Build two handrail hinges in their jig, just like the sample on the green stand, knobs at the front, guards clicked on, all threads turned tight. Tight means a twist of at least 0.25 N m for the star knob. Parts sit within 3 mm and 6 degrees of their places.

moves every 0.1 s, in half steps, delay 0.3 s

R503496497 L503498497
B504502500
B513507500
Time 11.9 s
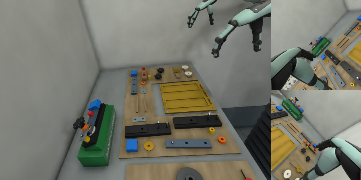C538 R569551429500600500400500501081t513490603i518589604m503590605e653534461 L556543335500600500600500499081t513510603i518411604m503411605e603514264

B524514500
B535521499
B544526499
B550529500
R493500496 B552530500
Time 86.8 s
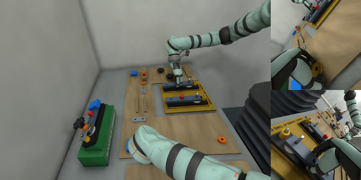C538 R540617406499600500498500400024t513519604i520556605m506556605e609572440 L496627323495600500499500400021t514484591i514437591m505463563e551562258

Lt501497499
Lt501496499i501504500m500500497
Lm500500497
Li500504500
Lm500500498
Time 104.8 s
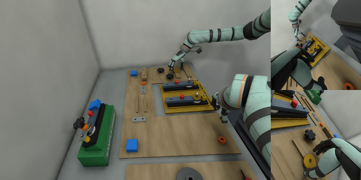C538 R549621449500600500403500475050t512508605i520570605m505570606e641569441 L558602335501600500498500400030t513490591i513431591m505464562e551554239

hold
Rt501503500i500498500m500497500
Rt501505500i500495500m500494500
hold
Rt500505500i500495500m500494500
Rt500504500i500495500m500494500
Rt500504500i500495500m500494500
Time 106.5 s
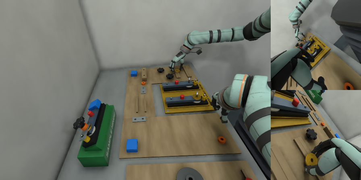C538 R549621449500600501403500474032t513515605i521560605m505559605e641569441 L558602335501600500498500400030t513490591i513431591m505464562e551554239

R517452400500432500500e483480517
R518450391499426499500t501508499e470476521
R518452389499424499500
R516458398497428500500
R516470413497438500500
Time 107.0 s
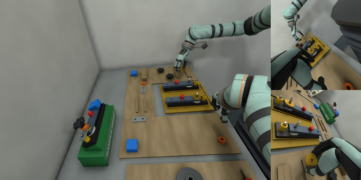C538 R551610431500600501422501437032t513515605i520560605m505559606e641564445 L558602335501600500498500400030t513490591i513431591m505464562e551554239

R512496441499460499500
R506518469499480499500
R503516486497490500500t500507499m500497499
Rt500506499i500498500
hold
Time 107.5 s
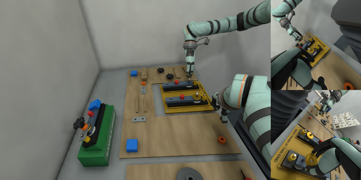C538 R555603407500600501469501405032t513515605i520560605m505559606e629559449 L558602335501600500498500400030t513490591i513431591m505464562e551554239

hold
R503500497501502504500
R504502499503502509500
R504502499503500506500
R501500499
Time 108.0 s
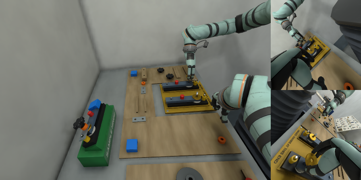C538 R555606405500600500474500404032t513515605i520560605m505559606e628561448 L558602335501600500498500400030t513490591i513431591m505464562e551554239

R499504496
R497506494
R499504496
R503502500
hold
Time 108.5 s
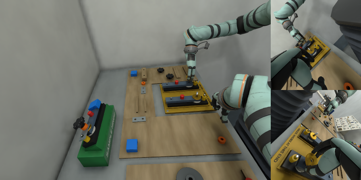C538 R555607405496600501473500404032t513515605i520560605m505559606e630563447 L558602335501600500498500400030t513490591i513431591m505464562e551554239

hold
hold
R501508499
R503518497
R503520497e502522487
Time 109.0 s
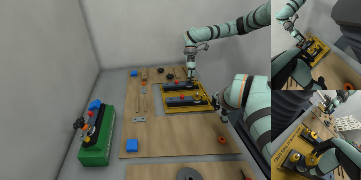C538 R555609405496600501473500404033t513515605i520560605m505559606e630564447 L558602335501600500498500400030t513490591i513431591m505464562e551554239

R501520499
R501514499
R501508499
hold
hold
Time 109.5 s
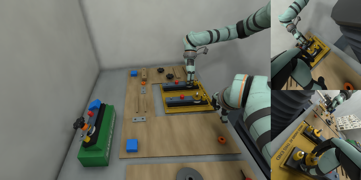C538 R555614405496600501473500404032t513515605i520560605m505559606e631567444 L558602335501600500498500400030t513490591i513431591m505464562e551554239

hold
Rt499504500m500498500
Rt500501500i500499500m500499500
Rt500499500i500501500m500501500
Ri500502500
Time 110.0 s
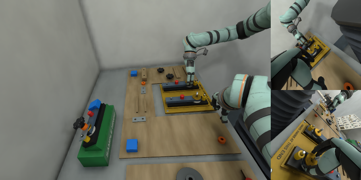C538 R555615405496600501473500404033t513515605i520560605m505559606e631568444 L558602335501600500498500400030t513490591i513431591m505464562e551554239

Rt500498500i500502500m500502500
Rt500498500i500503500m500503500
Rt500495500i500506500m500507500
Rt500497500i500506500m500507500
Rm500505499
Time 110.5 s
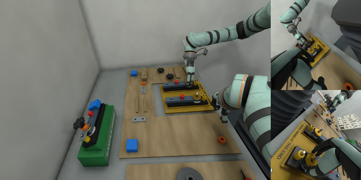C538 R555615405496600501473500404037t513513605i521562605m505561606e631568444 L558602335501600500498500400030t513490591i513431591m505464562e551554239

hold
hold
R503488497
R500476497
R496458499500502500500
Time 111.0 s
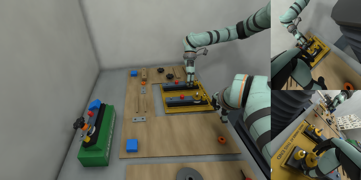C538 R555615405496600501473500404046t513509605i521568605m505568605e631568444 L558602335501600500498500400030t513490591i513431591m505464562e551554239

R489448500500508500500
R465462501500524500500
R436486500500542500500
R408504503500560503500e454534481
R388512505500572503500e441546471
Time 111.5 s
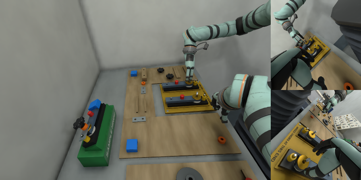C538 R552606406496600502468501405047t513509605i521568605m505569605e629564447 L558602335501600500498500400030t513490591i513431591m505464562e551554239

R380514505500578503500e429546463
R378512503503578503500e420544455
R375512503503580503500e412542443
R378514503501578504500e408540433
R394522502503570503500
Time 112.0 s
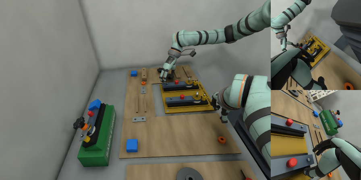C538 R524609408498600504419501441047t513509605i521568605m505569605e615571442 L558602335501600500498500400030t513490591i513431591m505464562e551554239

R412530501503558503500
R446538499503536503500
R479538498503516503500
R496522499
R501506499
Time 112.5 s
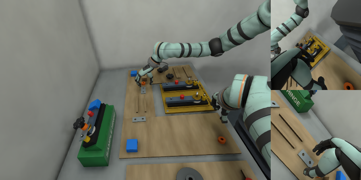C538 R496616409500600505400501499047t513509605i521568605m505569605e592580426 L558602335501600500498500400030t513490591i513431591m505464562e551554239

hold
hold
hold
Rt500498500i499504500m500496499
Rt500492501i497510501m499485491
R503496500t500485500i495516500m499474477
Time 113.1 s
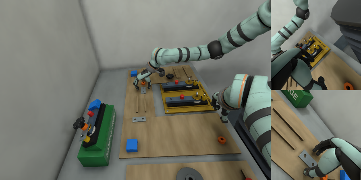C538 R494621409500600506400500503047t513509605i521568605m505569605e590582422 L558602335501600500498500400030t513490591i513431591m505464562e551554239

Rt500483498i494516498m500474467
Rm500484468
Ri498505498m500494484
Ri498502499m501498494
Rm501500496
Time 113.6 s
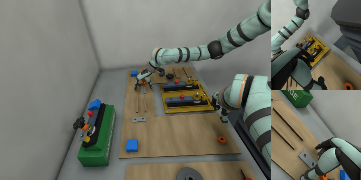C538 R494621409500600506400500503057t513494604i515586605m504540577e590582422 L558602335501600500498500400030t513490591i513431591m505464562e551554239

Rt500499500
hold
hold
hold
R501498499t500504501i500491500
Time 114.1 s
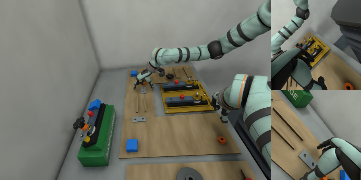C538 R494621409500600506400500503061t513489603i513589604m505537563e590582422 L558602335501600500498500400030t513490591i513431591m505464562e551554239

Rt500509500i500484492
R501498499t500511497i500483488
R501498499t500512490i500489488
Rt500512487i501491494
R501498499t500510490i500497498
Rt500508496
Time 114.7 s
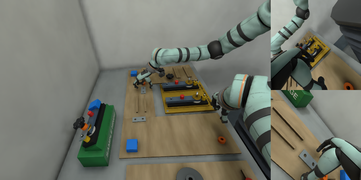C538 R494621409500600506400500503042t513500602i513570595m506537562e590582422 L558602335501600500498500400030t513490591i513431591m505464562e551554239

R503498497t500501500i500497499m500500499
R503498497t500498500i500498500m500499500
R501498499499502499500t500501498
R501498499t500502498
R501498499500500500500t500503499
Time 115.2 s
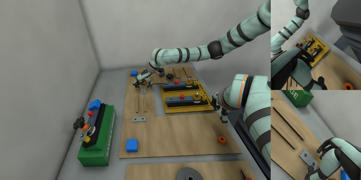C538 R494622409500600506400500503027t513511592i513564591m506537562e590582422 L558602335501600500498500400030t513490591i513431591m505464562e551554239

Rt500501500i500499500
R503498500t500503500i500496499m500500498
R501500499t500501500i500499500m500501500
R501502499t500502500i500498500m500501499
R501512499i500502501m500500501
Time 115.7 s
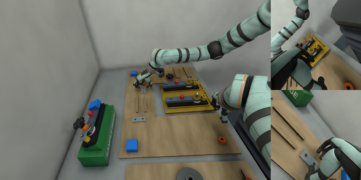C538 R494622409500600505400500504024t513513591i513563591m506536562e589582422 L558602335501600500498500400030t513490591i513431591m505464562e551554239

R501520499i500502500
R501518499
R501514499
hold
Rt501499500
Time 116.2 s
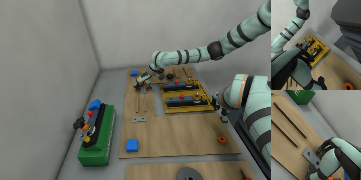C538 R494626409500600505400500504022t513516591i514563591m506536562e590582421 L558602335501600500498500400030t513490591i513431591m505464562e551554239

Ri500500501
hold
R503502497t501502500i500498501
Rt501504500i500496501
hold
Rt500504500i500496501
Ri500496501
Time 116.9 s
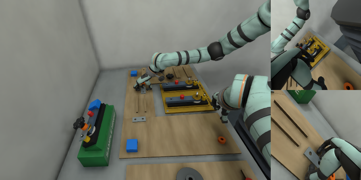C538 R494627409500600505400500504021t513516590i514563590m506536562e590583420 L558602335501600500498500400030t513490591i513431591m505464562e551554239

Ri500496501
Rt500502500i500496501
Rt501503500i501496501
Rt501502500i500501501
Ri500498500m500500499
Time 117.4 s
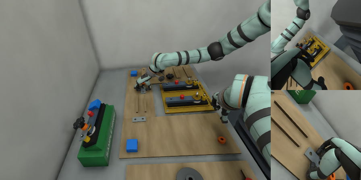C538 R494627409500600505400500504014t514520590i514557591m506536562e590583420 L558602335501600500498500400030t513490591i513431591m505464562e551554239

Rt500505498i500495498m500500498
Rt500507497i501491497m500500497
Rm500500497
Rt501508498m500500497
Rm500500497
hold
Ri502491497m500500497
hold
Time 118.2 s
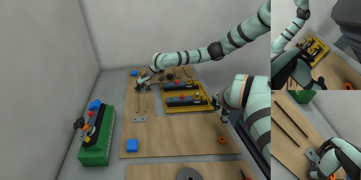C538 R494627409500600505400500504012t514522590i514556590m506536558e590583420 L558602335501600500498500400030t513490591i513431591m505464562e551554239

R503498500
R503492500i501491497m500501498
R503480500
R504464499
R514450497500492500500 L504496499
R526444498500482500500
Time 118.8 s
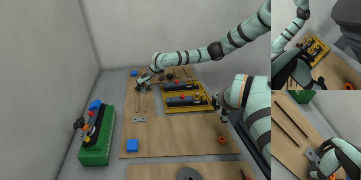C538 R494627409500600505400500504012t514522591i515556591m506537554e590583420 L558602335501600500498500400030t513490591i513431591m505464562e551554239

R550454497500466500500
R576470496500448500500
R603474495500430500500
R620474495499416499500e582458568
R627474494499410499500e578452558
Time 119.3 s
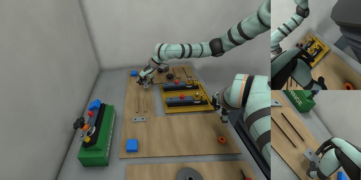C538 R500616409499600505401500489013t514522591i515556591m506537553e594580427 L558602335501600500498500400030t513490591i513431591m505464562e551554239

R626474492499410499500e570450549
R626474492500412497500e560450539
R623474492500414497500e553452532
R610476494499422499500e539456523
R592482495497434497500t500509496e529466516
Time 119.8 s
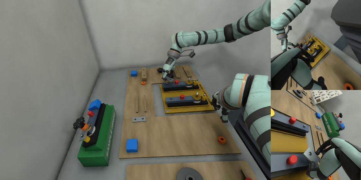C538 R531609407495600504435500424013t515522591i515556591m506537553e616569444 L558602335501600500498500400030t513490591i513431591m505464562e551554239

R564500497500454497500e515484507
R537516498500474497500
R517514497499488499500
hold
hold
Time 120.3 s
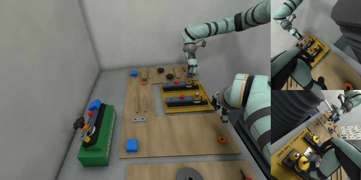C538 R557606406494600501494501400013t514522591i515556591m506537553e627559449 L558602335501600500498500400030t513490591i513431591m505464562e551554239

hold
R504500499500500492500
R506502500502498484500
R503502500
R501502499500500497500
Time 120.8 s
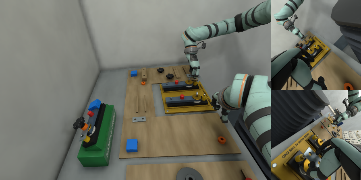C538 R559608406494600500499500400012t514522591i515556591m506537553e628560449 L558602335501600500498500400030t513490591i513431591m505464562e551554239

R500504497
R499504496
R501504496
R503502497
R503500500
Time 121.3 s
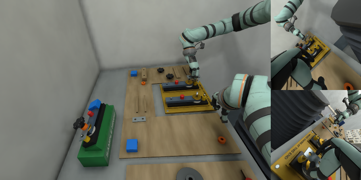C538 R559610406502600500500500400012t514522591i515556591m506537553e625559449 L558602335501600500498500400030t513490591i513431591m505464562e551554239

hold
hold
R503510497
R503524497
R501520499
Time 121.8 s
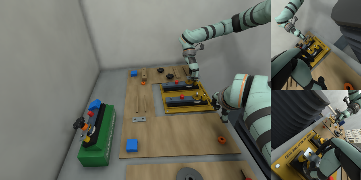C538 R559611406501600500500500400012t514522591i515556591m506537553e625560449 L558602335501600500498500400030t513490591i513431591m505464562e551554239

R501508499
R501502499
hold
hold
Rt500507497i501493497
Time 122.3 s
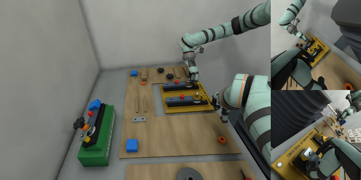C538 R559615406502600500500500400012t514522591i515556591m506537553e625563447 L558602335501600500498500400030t513490591i513431591m505464562e551554239

Rt500502499i500498499
Rt500499500i500501500
Rt500498500
Rt500497500i500502500
Rt500497500i500503500
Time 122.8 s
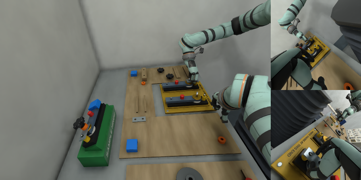C538 R559616406501600500500500400013t514522591i514556591m506537553e625563447 L558602335501600500498500400030t513490591i513431591m505464562e551554239

Rt499495500i499506500m500500501
Rm500500502
Rm500499507
Rt500499500
R501496499
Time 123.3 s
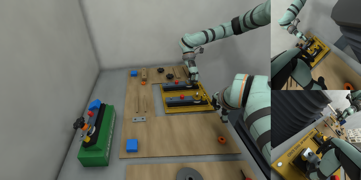C538 R559616406501600500500500400020t513517591i514561591m506537554e625563447 L558602335501600500498500400030t513490591i513431591m505464562e551554239

R500488497m499500506
R499478499m499501506
R493460501500504500500
R484450504500512500500m500501500
R459468509500526500500m500500499
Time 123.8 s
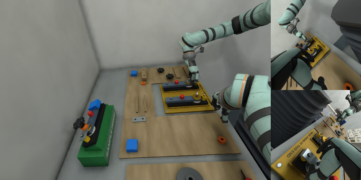C538 R559614406501600501500501400022t513515591i514563591m505536562e625562448 L558602335501600500498500400030t513490591i513431591m505464562e551554239

R430490517500542500500
R405504525499556501500m500499499e462530484
R385510530500568503500e454536478
R378512532503574503500e444532476
R378512532503574503500
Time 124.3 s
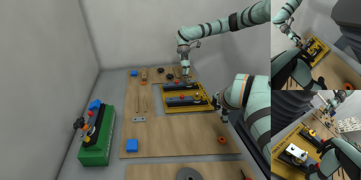C538 R547607409502600500475500403022t513515591i514563591m505537563e621559449 L558602335501600500498500400030t513490591i513431591m505464562e551554239

R378510532501574504500
R378510532501574504500
R389508529503566503500
R409508524503556503500
R437512516503540503500
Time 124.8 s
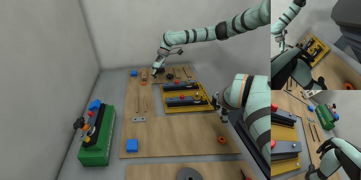C538 R514611419501600499420500441022t513515591i514563591m505536562e605566443 L558602335501600500498500400030t513490591i513431591m505464562e551554239

R466514508503522503500
R487508501503510503500
hold
hold
hold
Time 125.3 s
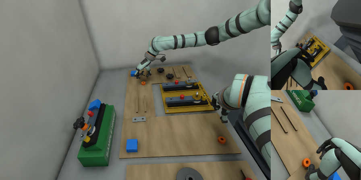C538 R495615424500600500403500475022t513515591i514563591m505536562e590569436 L558602335501600500498500400030t513490591i513431591m505464562e551554239

hold
Rt500499503i500503505m500500504
R501496499t501492510i501511511m499505519
Rt502482513i502520513m499522536
Rt502479509i504521507m501541536
Rt499483503m502548523
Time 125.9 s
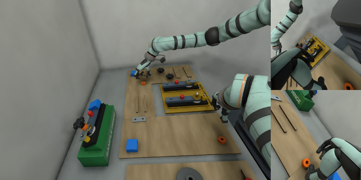C538 R495615424500600500403500475024t513514592i513565595m505536565e590569435 L558602335501600500498500400030t513490591i513431591m505464562e551554239

Rt498491500i502504499m500533507
Rt498495500i503501500m500518501
Rm500507500
hold
hold
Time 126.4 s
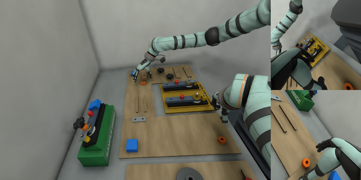C538 R495615424500600500403500475081t513491604i518588604m505585605e590569435 L558602335501600500498500400030t513490591i513431591m505464562e551554239

hold
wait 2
R501506499t500510502i500496501m500496500
R501516499t500515502i500491501m500491500
R501520499t500516501i500488501m500489500
R503522500t500512500i500489500m500489500
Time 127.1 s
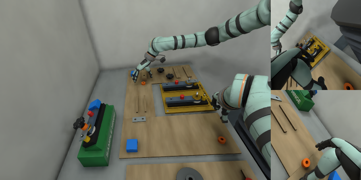C538 R495616424500600500403500475081t513490603i520589604m505589606e590569435 L558602335501600500498500400030t513490591i513431591m505464562e551554239

R503518500t500511500i500490500m500489500
R501512499t499507500i500490500m500488500
Rt500506500i500490500m500489500
R503498497t500507499i500500499m500499499
Rt500501500i500499500m500498500
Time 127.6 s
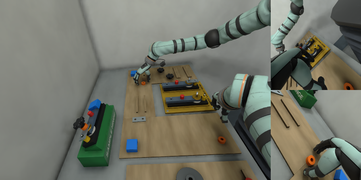C538 R495622424500600500403500475050t513510605i520572606m505573606e590571433 L558602335501600500498500400030t513490591i513431591m505464562e551554239

R501496499t500500499i500498500m500498500
Rt500500501i500498500m500498500
Rt500504500i500495500m500495500
Ri500495500m500495500
Rt500505500i500495500m500495500
Rt500504500i500495500m500495500
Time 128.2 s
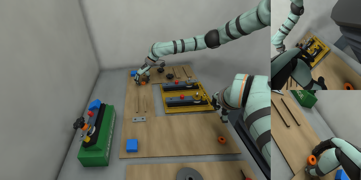C538 R495623424500600500403500475038t513515604i520565605m505565605e590572433 L558602335501600500498500400030t513490591i513431591m505464562e551554239

Rt500504500i500495500m500495500
Rt500504500i500495500m500495500
Rt500504500i500494500m500495500
Rt500504500i500494500m500495500
Rt500501500i500499500m500499500
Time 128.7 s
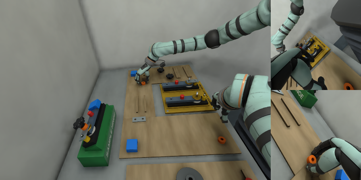C538 R495623424500600500403500475023t513522604i520557605m505557605e590572433 L558602335501600500498500400030t513490591i513431591m505464562e551554239

Rt500506498i500498499m500498499
Rt501512496i499496498m500496497
R503494497t501514496i499494498m500494497
R509478497500498500500
R519460493500496500500i499493498m500493498e511494512
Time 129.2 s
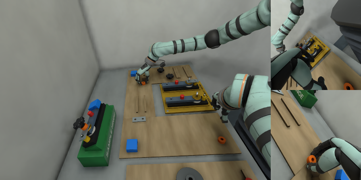C538 R495623424500600500403500475019t513523604i520554606m505555606e590572433 L558602335501600500498500400030t513490591i513431591m505464562e551554239

R543458487500490500500
R568462479500484500500
R594466471499478499500
R611466465499472499500
R620468463499470499500
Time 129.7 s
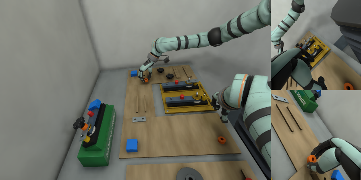C538 R501616422499600501405500470017t513524604i520554605m505554605e594570436 L558602335501600500498500400030t513490591i513431591m505464562e551554239

R620466463499468499500e587468533
R620466463499468499500e586464526
R618468464500470497500e583458523
R607470467500474497500
R590478469499478499500
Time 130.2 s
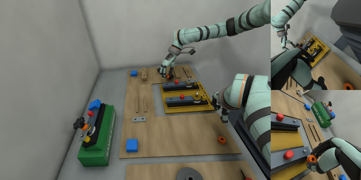C538 R531607413499600500416499446017t513524604i520554605m505554605e617564447 L558602335501600500498500400030t513490591i513431591m505464562e551554239

R561496480499484499500
R537512489499490499500
R517510495
R506502497499498499500
hold
